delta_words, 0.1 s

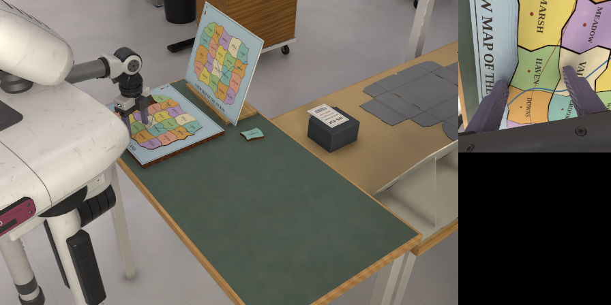R -289 941 1315, 0 100 -1, 57 0 82, 64. Base. Camera 973, 0 62 78, 100 1 0

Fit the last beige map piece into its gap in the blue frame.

R up 7 B500500500
